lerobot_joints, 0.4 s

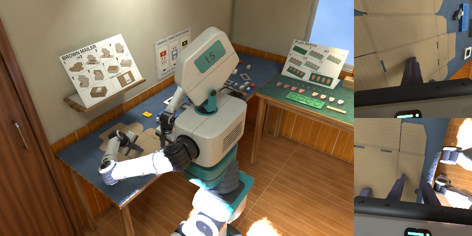R joints 99 17 -119 114 -96 63 8, 359 -50 19, 6 0 -100, -100 2 -6, 44. L joints 65 32 -81 81 -81 56 -145, 505 19 16, 0 -61 -79, -5 -79 61, 0. Torso joints 335. Base. Camera -482 881 1167, 51 -63 -58, -79 -61 -4
{"right_j1.pos": 98.9, "right_j2.pos": 17.0, "right_j3.pos": -119.4, "right_j4.pos": 113.7, "right_j5.pos": -96.5, "right_j6.pos": 62.5, "right_j7.pos": 8.1, "right_grip.pos": 34, "left_j1.pos": 65.2, "left_j2.pos": 31.9, "left_j3.pos": -81.5, "left_j4.pos": 81.2, "left_j5.pos": -80.6, "left_j6.pos": 55.7, "left_j7.pos": -144.8, "left_grip.pos": 0, "t1.pos": 335.1, "forward.pos": 0.0, "left.pos": 0.0, "turn_left.pos": 0.0}

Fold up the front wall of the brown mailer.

{"right_j1.pos": 100.3, "right_j2.pos": 17.5, "right_j3.pos": -118.5, "right_j4.pos": 113.3, "right_j5.pos": -95.6, "right_j6.pos": 63.1, "right_j7.pos": 7.0, "right_grip.pos": 33, "left_j1.pos": 64.2, "left_j2.pos": 30.8, "left_j3.pos": -82.4, "left_j4.pos": 79.5, "left_j5.pos": -81.2, "left_j6.pos": 55.6, "left_j7.pos": -145.4, "left_grip.pos": 4, "t1.pos": 334.7, "forward.pos": -0.1, "left.pos": 0.0, "turn_left.pos": 0.0}
